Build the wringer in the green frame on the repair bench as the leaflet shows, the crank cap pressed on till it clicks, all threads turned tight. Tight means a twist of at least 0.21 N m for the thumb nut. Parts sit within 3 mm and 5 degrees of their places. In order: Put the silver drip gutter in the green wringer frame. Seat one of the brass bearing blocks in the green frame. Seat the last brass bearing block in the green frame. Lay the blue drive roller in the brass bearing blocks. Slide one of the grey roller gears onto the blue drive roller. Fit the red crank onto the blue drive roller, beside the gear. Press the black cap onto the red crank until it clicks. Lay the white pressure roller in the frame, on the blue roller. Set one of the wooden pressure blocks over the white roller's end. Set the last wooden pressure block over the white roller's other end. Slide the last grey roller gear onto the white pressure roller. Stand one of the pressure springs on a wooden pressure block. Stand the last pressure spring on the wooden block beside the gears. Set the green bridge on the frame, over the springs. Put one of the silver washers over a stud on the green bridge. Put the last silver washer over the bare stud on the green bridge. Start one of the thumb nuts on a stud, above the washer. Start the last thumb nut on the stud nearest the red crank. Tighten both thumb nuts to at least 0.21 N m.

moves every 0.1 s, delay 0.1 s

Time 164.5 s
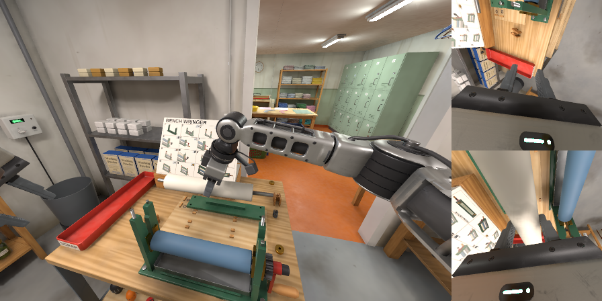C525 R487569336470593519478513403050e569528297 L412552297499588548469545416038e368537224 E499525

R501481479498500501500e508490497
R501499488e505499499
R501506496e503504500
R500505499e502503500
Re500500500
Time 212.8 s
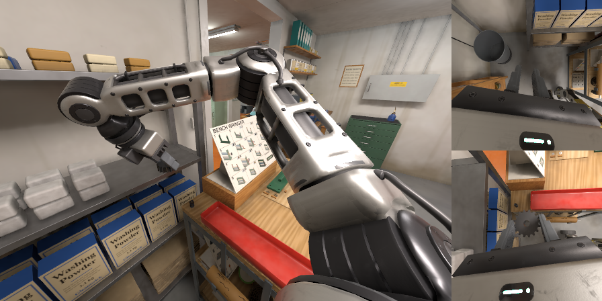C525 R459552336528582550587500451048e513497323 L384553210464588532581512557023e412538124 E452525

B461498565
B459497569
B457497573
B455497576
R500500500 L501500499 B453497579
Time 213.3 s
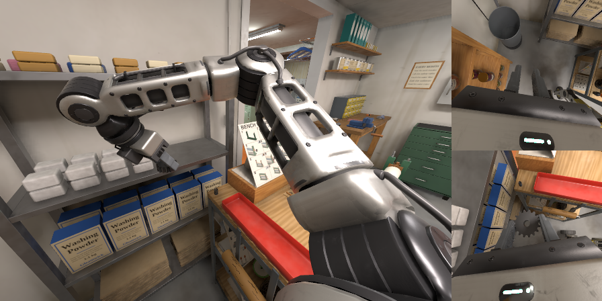C525 R459552336528582550587500451048e512497322 L384553210464588532581512557023e413538123 E452525

B451496581
B450496583
R501499500 B450496584
L500499500 B449496586
B449496586
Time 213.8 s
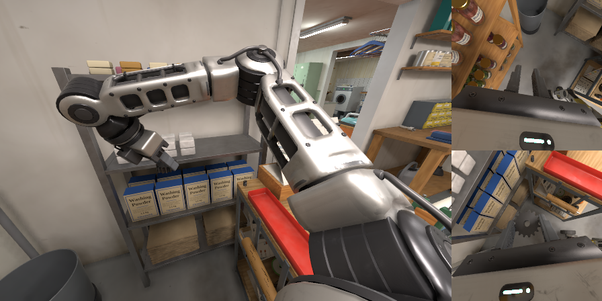C525 R459552336528582550587500451048e512497322 L385553209464588533581512557023e413538123 E452525

B449496586
B449496586
B449496585
B450496583
B452496581
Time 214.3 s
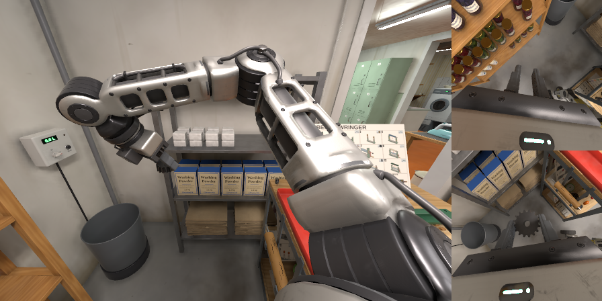C525 R459552336528582550587500451048e512497323 L384553209464588533581512557023e413538123 E452525

B453497579
B455497577
B457497574
B459497570
B461498565
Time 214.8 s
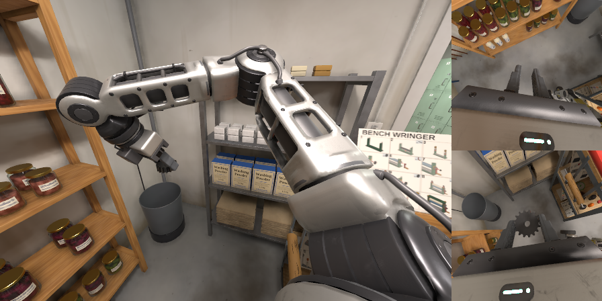C524 R459552336528582550587500451048e512497323 L384553209464588533581512557023e412538124 E452525

L500500501 B463498561
B466498557
B469499552
R501500501 B472499546
B476499541
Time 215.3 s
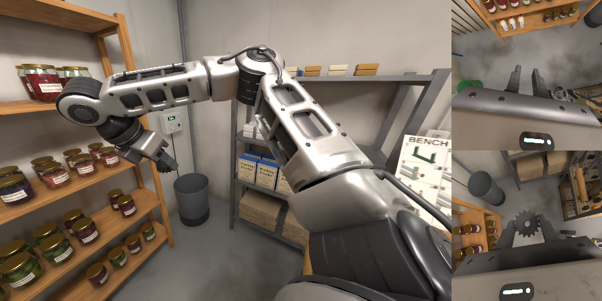C525 R459552336528582550587500451048e513497323 L384553210464588533581512557023e411538125 E452525

L500500501 B479499535
B483500529
B486500523
B490500517
R501500501 L500500501 B494500510
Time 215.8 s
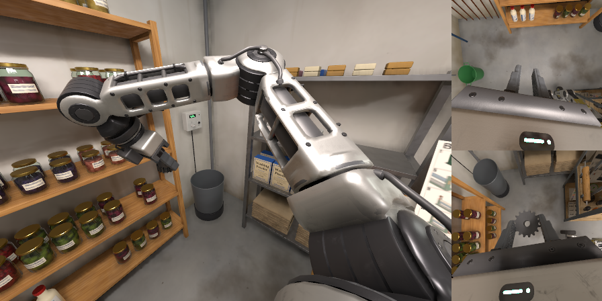C525 R459552336528582550587500451048e514497324 L384553210464588532581512557023e409538127 E452525

B497500504
B495500501
B487500500
L501500499 B476500499
B466500499
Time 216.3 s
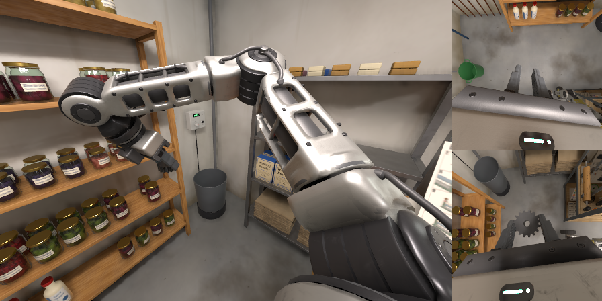C525 R460552336528582550587500451048e516497323 L385553210464588532581512557023e410538126 E452525

B457500499
B449500500
B443500500
B438500499
B434500499
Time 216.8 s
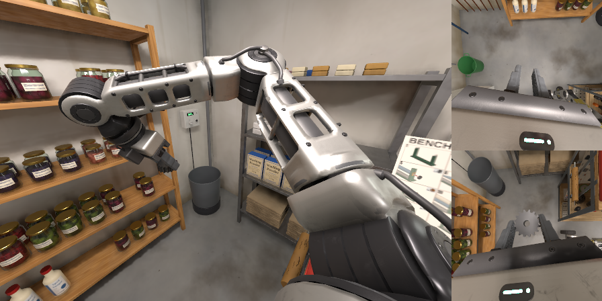C525 R460552336528582550587500451048e517497322 L384553210464588532581512557023e411538126 E452525

B432500499
B431500499
B431500499
B433500499
B437500499
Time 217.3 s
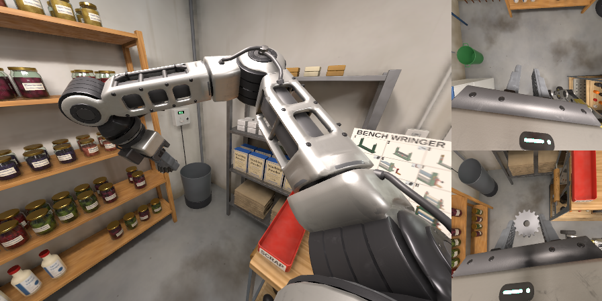C525 R460552336528582550587500451048e517497322 L384553210464588532581512557023e410538126 E452525

B442500499
B448500499
B455500499
B463500499
B472500500
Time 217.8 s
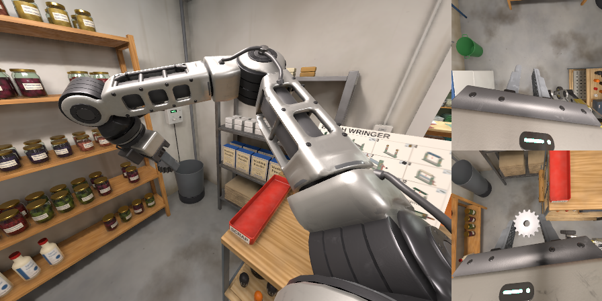C524 R460552336528582550587500451048e515497323 L384553210464588532581512557023e409538127 E452525

B482500500
B492500500
B498500498
B500500494
B500500488
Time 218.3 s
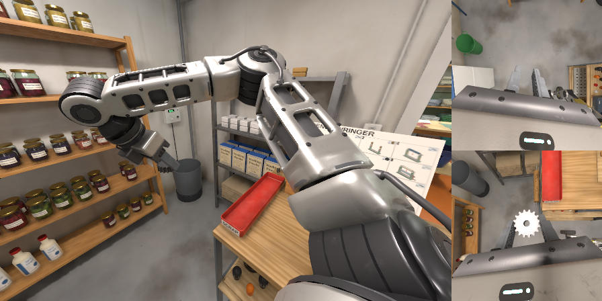C525 R460552336528582550587500451048e515497324 L385553210464588532581512557023e408538128 E452525

B500500482
B500500476
L500500501 B500500471
R501499500 B499500467
R501499500 B499500462
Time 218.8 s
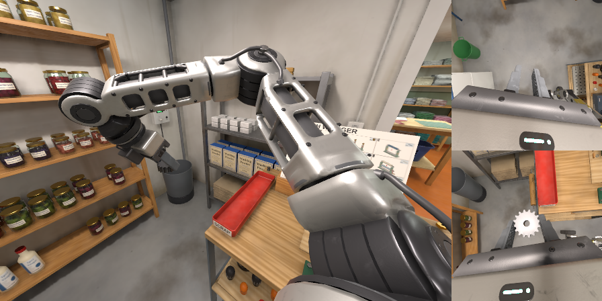C525 R460552336528582550587500451048e514497324 L385553210464588532581512557023e408538128 E452525

L500500500 B500500456
B500500451
B500500447
B500500443
R501499500 B500500439
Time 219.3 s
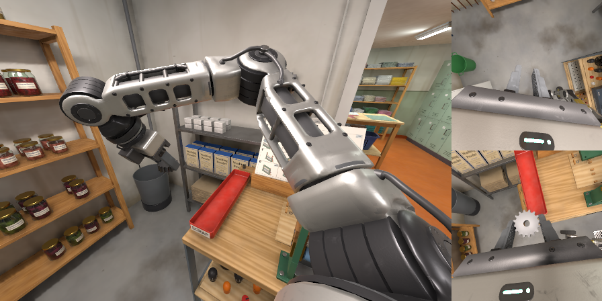C525 R460552336528582550587500451048e517497324 L384553210464588532581512557023e406537130 E452525

B500500435
B500500432
B500500428
L500500501 B500500425
B500500422
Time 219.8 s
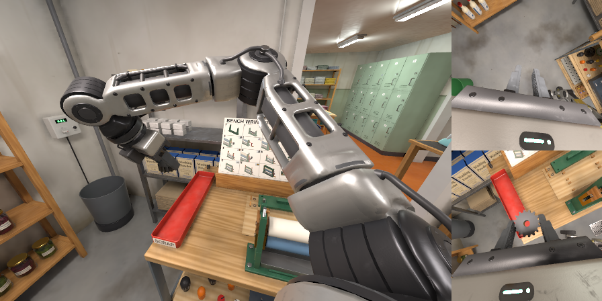C525 R460552336528582550587500451048e518497324 L384553210464588532581512557023e405537131 E452525

B500500420
B500500418
B500500417
B500500415
B500500414
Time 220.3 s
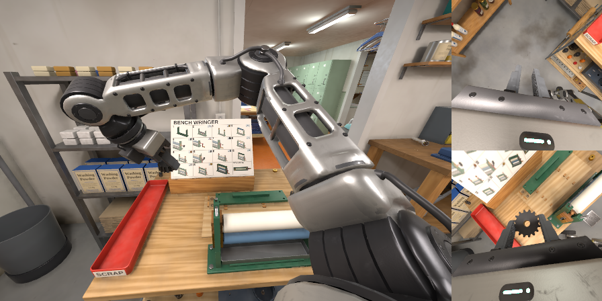C525 R460552336528582550587500451048e518497324 L384553211464588532581512557023e405537131 E452525

B500500413
B500500413
B500500413
B500500413
B500500414
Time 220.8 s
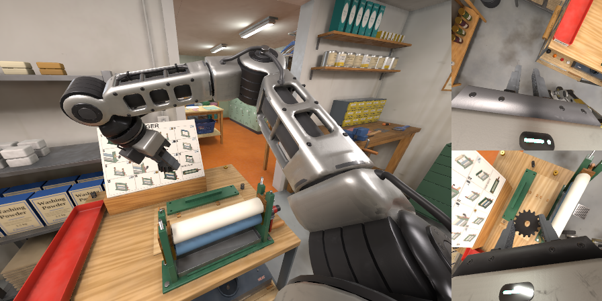C525 R460552336528582550587500451048e518497324 L384553211464588532581512557023e405537131 E452525

B500500415
B500500417
B500500419
B500500421
B500500423
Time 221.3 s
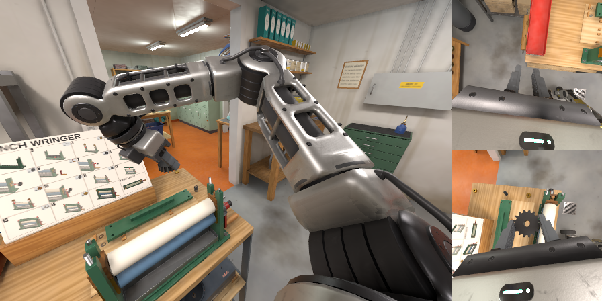C525 R460552336528582550587500451048e518497324 L384553211464588532581512557023e405537131 E452525

B500500426
B500500429
B500500432
B500500436
B500500440
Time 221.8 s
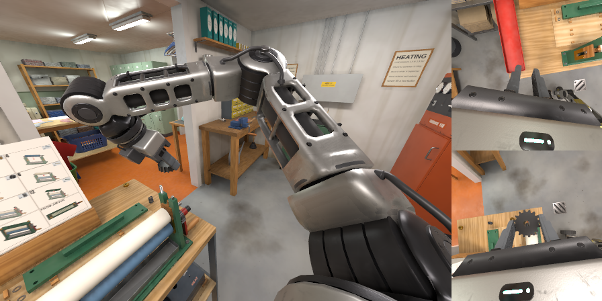C525 R460552336528582550587500451048e517497324 L384553211464588532581512557023e406537130 E452525

L501500499 B500500444
B500500448
L500499499 B500500453
B500500458
B500500463
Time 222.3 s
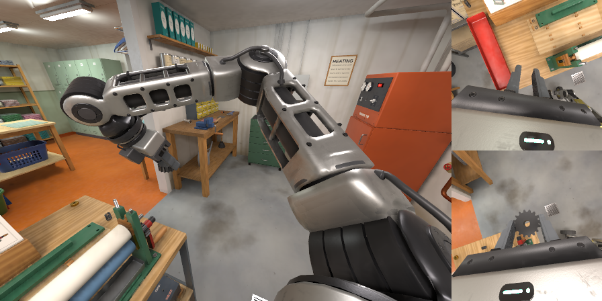C525 R460552336528582550587500451048e516497324 L384553210464588532581512557023e406537129 E452525

B500500468
R499499499 B500500473
B500500478
L500500499 B500500484
B500500489
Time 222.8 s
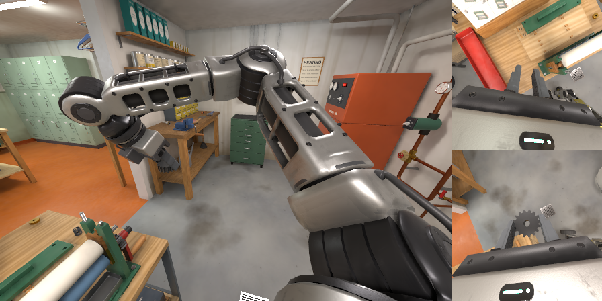C525 R460551336528582550587500451048e514497324 L384553210464588532581512557023e408537128 E452525

L500500499
B505500499
B515500500
B522500499
B518500499
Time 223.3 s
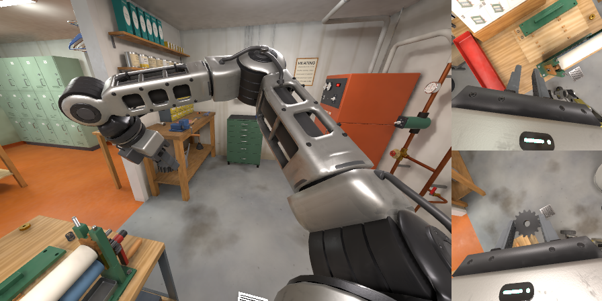C524 R460551336528582550587500451048e513497326 L384553210464587532581512557023e406538129 E452525

R499500500
R502498497
hold
hold
L499501501
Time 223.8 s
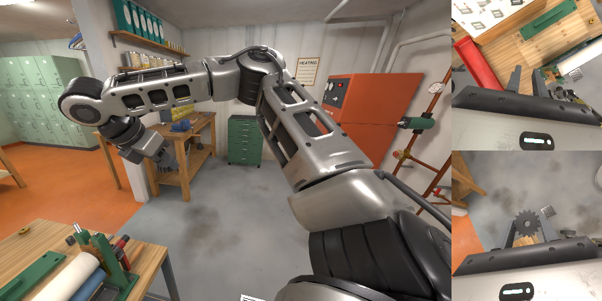C524 R459552336528582550587500451048e514497324 L384553210464588532581512557023e408538128 E452525

hold
hold
E506500
E526500
E558500
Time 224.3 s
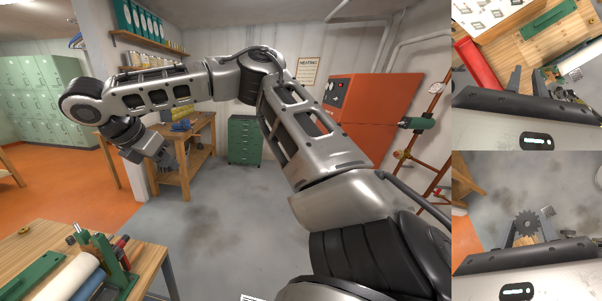C525 R460552336528582550587500451048e514497324 L384553210464588532581512557023e407538128 E452525

E592500
E620500
E637500
E640500
E629500
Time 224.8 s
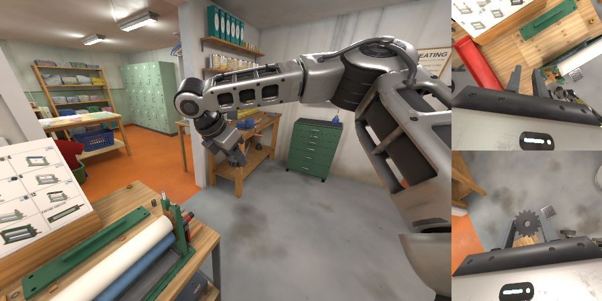C525 R526552339550582528548500412048e566497300 L396553272487588546599512506023e372538190 E484525

E604500
E570500
hold
hold
hold
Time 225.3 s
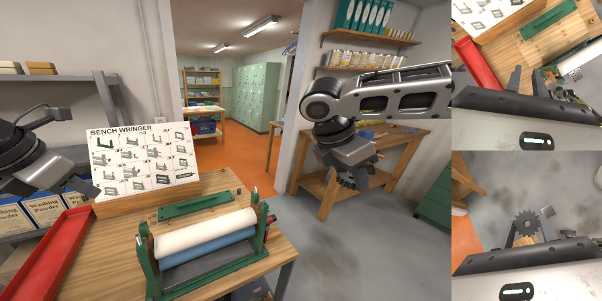C525 R575552315557582503505500400048e594497263 L428553312508588547592512462023e371538249 E510525

hold
hold
hold
R499501501500500501500
R497509505499498507500
R495518510498495515500
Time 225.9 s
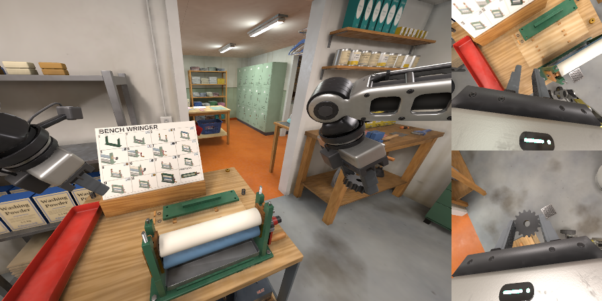C525 R575553315554584502505500400048e595498262 L429553313509588547591512461023e371538250 E510525

R494525514497492522500
R492528516497490527500
R490526516498489530500
R490524515499488530500e521527494
R490522514500488530500e519527493
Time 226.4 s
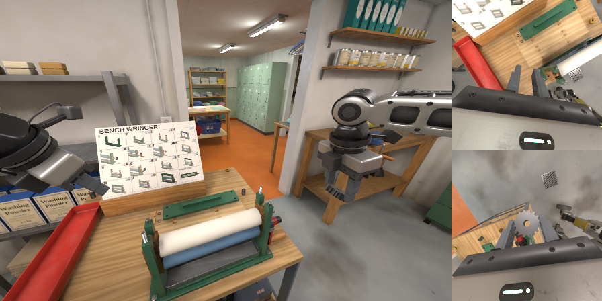C525 R571567323507600504523502403048e606512260 L429553313509588547591512461023e371538250 E510525

R490520513501488530500e517529493
R490519513503489531500e514532496
R489519513504489531500e511533497
R488518513505489530500
R487518512505490530500
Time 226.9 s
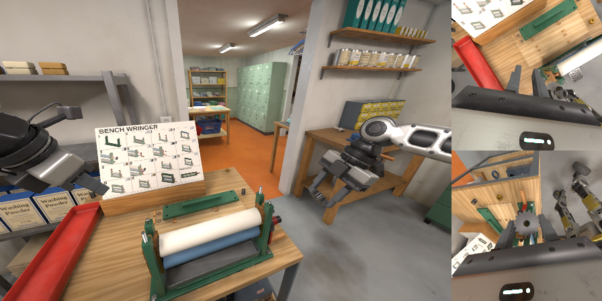C525 R565578330452588504536524410048e612529259 L429553313509588547591512461023e371538250 E510525

R484517510506491530500
R481515508507492529500
R478508503507493524500
R477502497506495520500e499519498
R481498495505497514500e501513496
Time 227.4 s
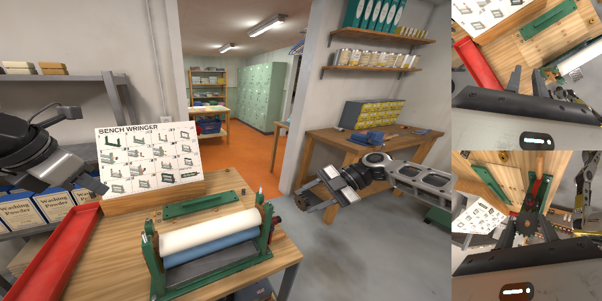C525 R555584333416555504530551419048e611546260 L429553313509588547591512461023e371538250 E510525

R488498495503498508500e501512496
R494498498501499504500e500506498
Re500501499
hold
hold
hold
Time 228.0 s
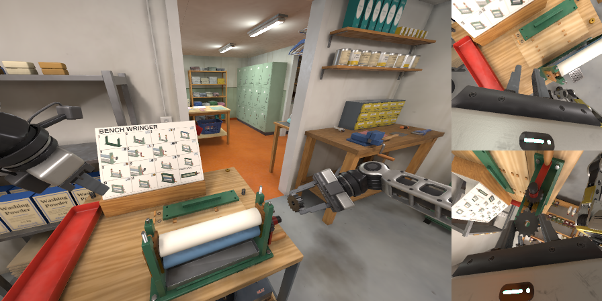C525 R551583332412548504527555421048e611549259 L429553313509588547591512461023e371538250 E510525

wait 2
R490511503e493513506
R480521507
R476523507
R478516505
R482509500
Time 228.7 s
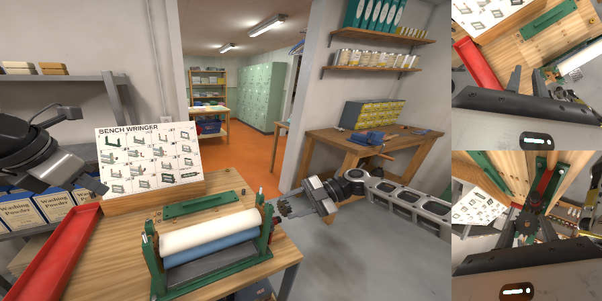C525 R543592335412548503527555421048e606555263 L429553313509588547591512461023e371538250 E510525

R485503497
R489500496
R491499496
hold
hold
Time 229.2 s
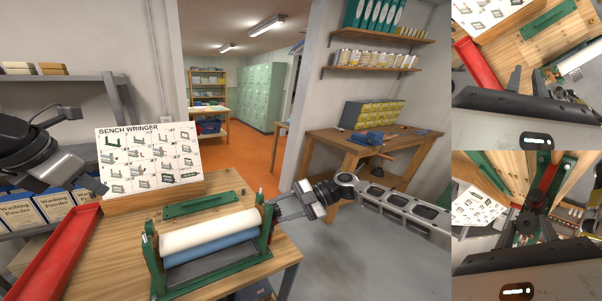C525 R537593333412548504527555421048e606556263 L429553313509588547591512461023e371538250 E510525

hold
hold
R500499500
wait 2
R496499498
R492499497
R491500496
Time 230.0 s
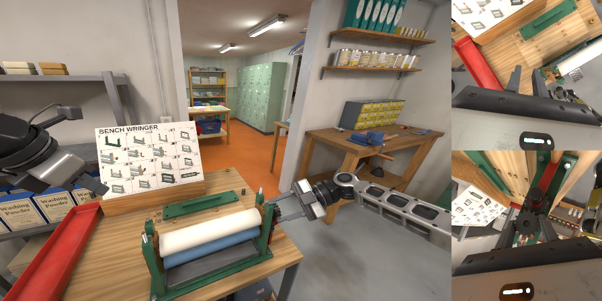C525 R536593333412548503527555421048e606556263 L429553313509588547591512461023e371538250 E510525

R491500497
R493500497
R495500498
R497500498
R497500499500499501500
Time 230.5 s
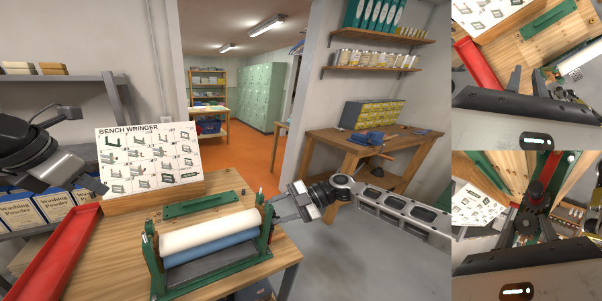C525 R532593332412548504527555421048e606557263 L429553313509588547591512461023e371538250 E510525

hold
hold
hold
R499499499496499499500e498494504
R501500500493499498500
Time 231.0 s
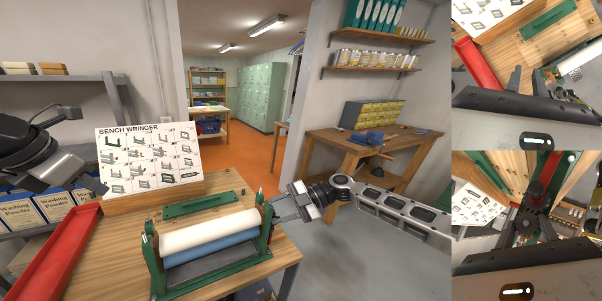C525 R532593332413548502528554420048e606556263 L429553313509588547591512461023e371538250 E510525

R501499500494500498500
R501500500
R501499500500500500500
hold
hold
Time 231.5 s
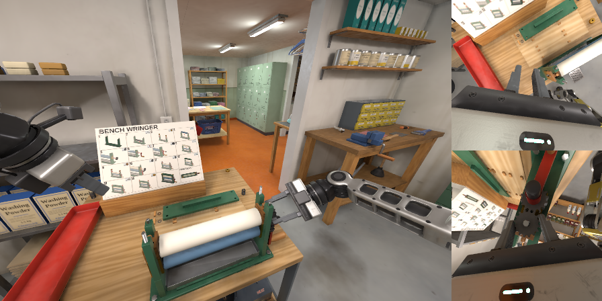C525 R533593332413550500529549418048e605555265 L429553313509588547591512461023e371538250 E510525

hold
R500500500500500500513
hold
hold
hold
R505498500
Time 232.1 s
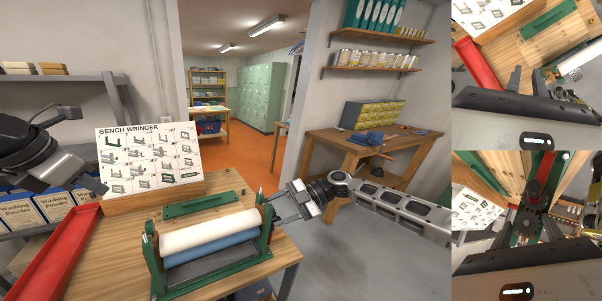C525 R533593332413550500529549418061e605555265 L429553313509588547591512461023e371538250 E510525

R513493500
R525486500501501498500
R537480499502503495500
R544476491503505490500e525475477
R544475478505508484500e533468462
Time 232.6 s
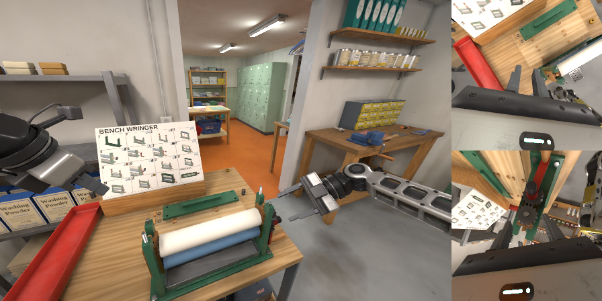C525 R545586331416554504529549418061e609551261 L429553313509588547591512461023e371538250 E510525

R542475468506510480500e534469450
R540476463506511478500e529472448
R539477461507512476500
R538477460507513475500
R538476459507513474500
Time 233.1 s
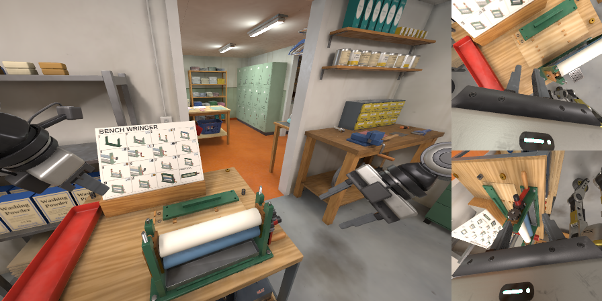C525 R569572311451582528531547417061e626534230 L429553313509588547591512461023e371538250 E510525

R538476459507513474500
R538475459507512476500
R538474458506511478500
R535476461505510480500
R529480467503508484500
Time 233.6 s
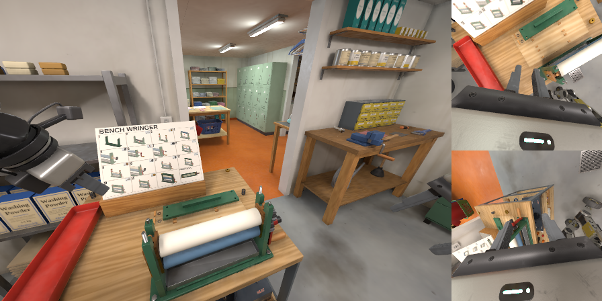C525 R589558289496589546532544416061e627534206 L429553313509588547591512461023e371538250 E510525

R522485475502505490500
R515490483501503494500
R508495491
R503498497499500498500
hold
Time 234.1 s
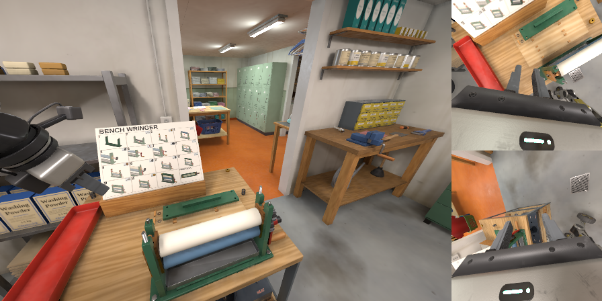C525 R596553280509588548532543416061e626536199 L429553313509588547591512461023e371538250 E510525

hold
hold
B500500498
B500500492
B500500483
B500500473
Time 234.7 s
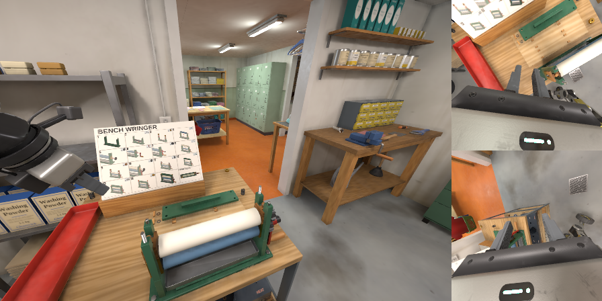C525 R596553280509588547533542415061e626536198 L429553313509588547591512461023e371538251 E510525

L501500500 B500500463
B500500455
R501500499 B500500448
B500500441
L500500501 B500500434
